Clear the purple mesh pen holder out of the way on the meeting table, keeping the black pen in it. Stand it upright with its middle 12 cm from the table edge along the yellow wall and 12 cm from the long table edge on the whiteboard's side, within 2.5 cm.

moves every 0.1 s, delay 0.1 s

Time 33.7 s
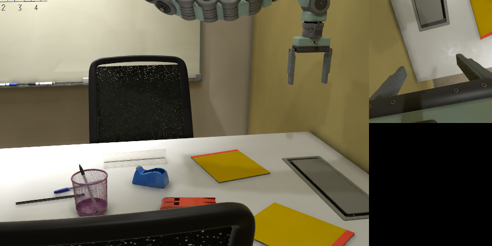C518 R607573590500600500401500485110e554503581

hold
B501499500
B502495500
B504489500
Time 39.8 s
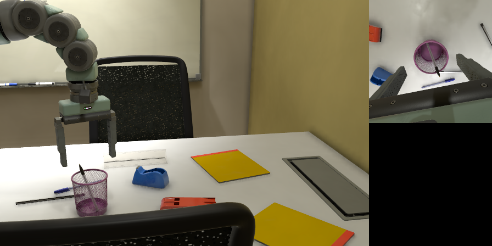C518 R442600485500600500412500453110e388517482

R500532500
R499527500
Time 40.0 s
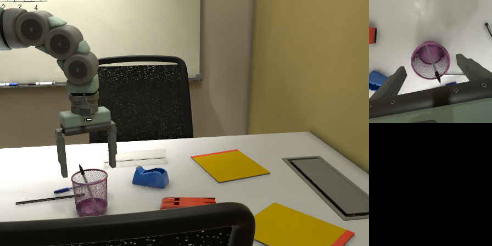C518 R442607485499600500412500453110e389519484

R502520500
R501516500
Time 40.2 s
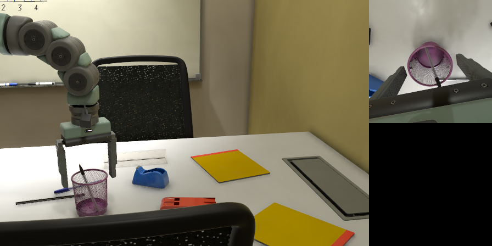C518 R442613485499600500412499453110e390521486

R501512499
R498507500
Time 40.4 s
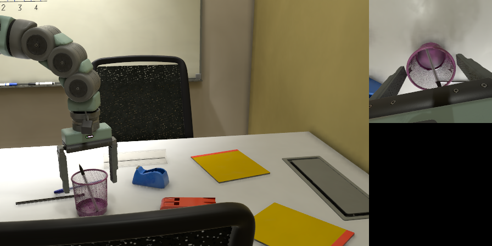C518 R442617485500600500412500453110e392521487

hold
R501500500
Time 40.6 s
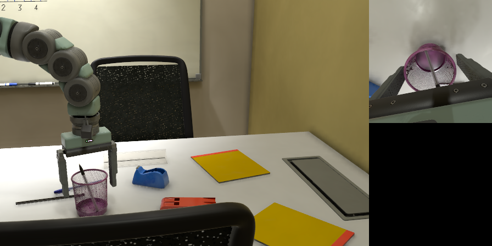C518 R441618485499600500412500453110e392522487

hold
hold
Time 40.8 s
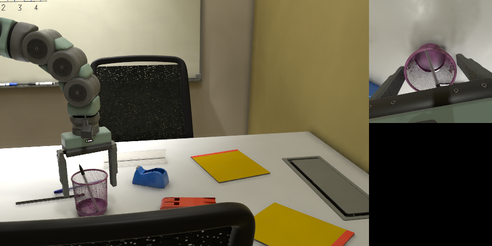C518 R442618485500600500412500453110e391522487

R501499500500500500474
hold
R500500500
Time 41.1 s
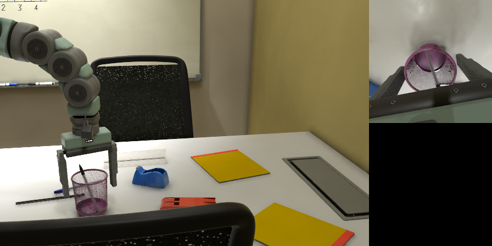C518 R442618485500600500412500453110e392521487

hold
R500500500
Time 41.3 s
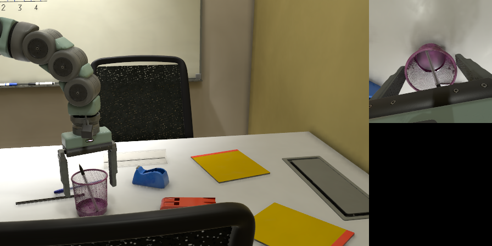C518 R442618485500600500412500453103e392522487

hold
hold
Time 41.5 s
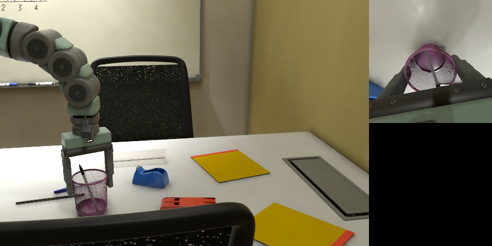C518 R442618485500600500412500453090e392522487

hold
R500497500
R500491500
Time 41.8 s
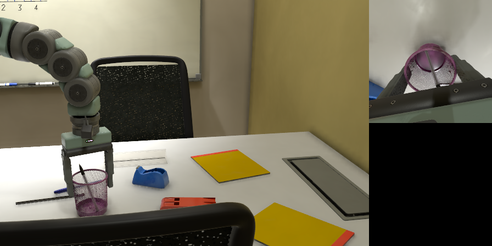C518 R442618485500600500412500453089e392522487

R499483500
R498476500
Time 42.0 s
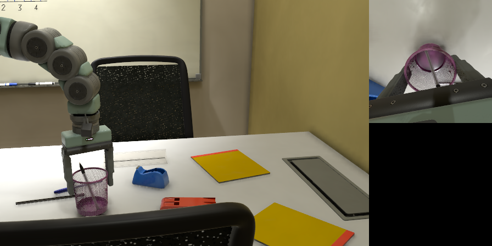C518 R442615485500600500412500453089e390521486

R499471500
R500471501
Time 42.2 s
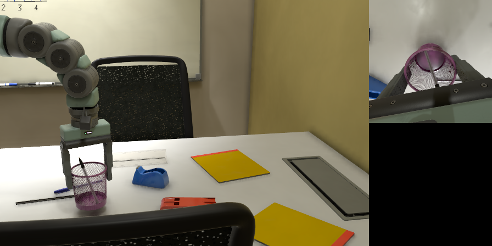C518 R442612484500600500412500453089e389521485

R500476500
R499483499
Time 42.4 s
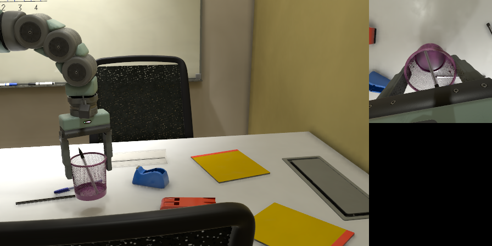C518 R442605485500600500412500453089e388519483

R500489500
R500495501500500500500
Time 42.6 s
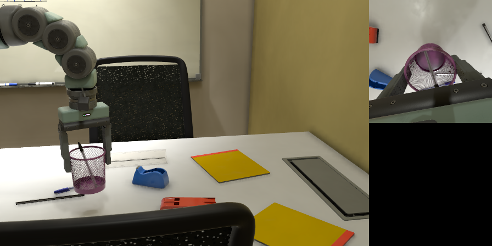C518 R441601484500600500412500453089e387518482

hold
R500500500
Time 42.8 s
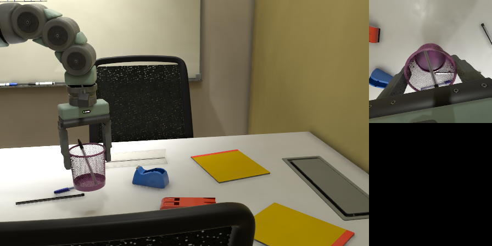C518 R441600485500600500412500453089e387517481

hold
hold
hold
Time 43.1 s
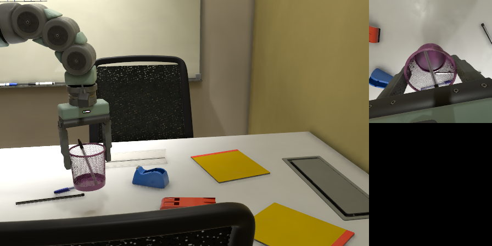C518 R441600485500600500412500453089e387517481

B499501500
B497505500
B495510500
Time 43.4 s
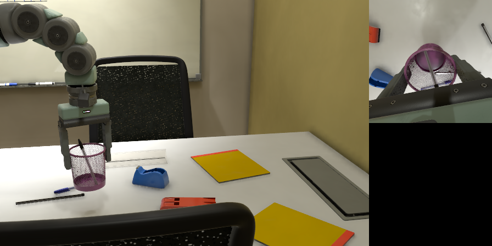C518 R442600485500600500412500453089e387517482

B492515500
B489520500
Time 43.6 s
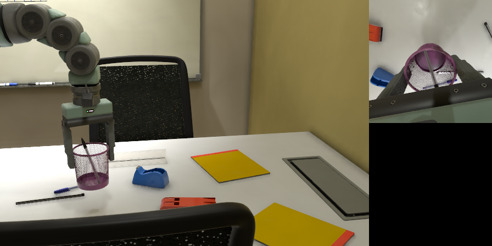C518 R444600486500600500412500453089e389517483

B486525500
B484529500
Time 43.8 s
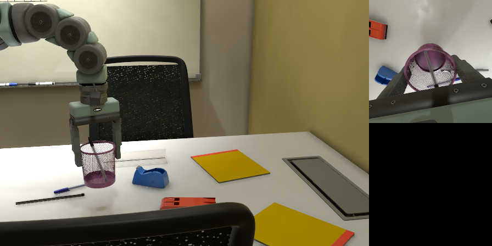C518 R448600490500600500412500453089e393517486

B481533500
B479538500
